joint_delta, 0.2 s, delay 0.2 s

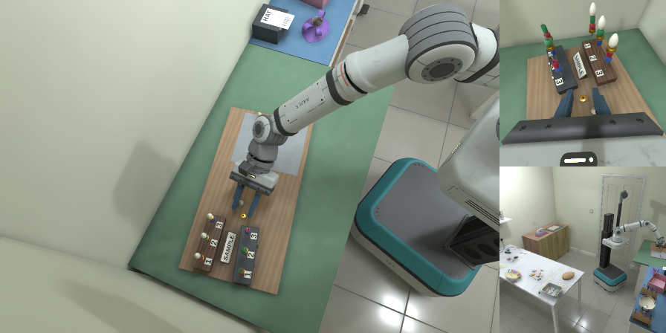R joints -42 62 79 -104 -43 -125, 481 585 59, -20 71 -68, 96 28 0, 35. Torso joints 478. Camera 275 721 900, 30 -26 -92, -73 -68 -5

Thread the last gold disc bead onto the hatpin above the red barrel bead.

R494530480514506487500
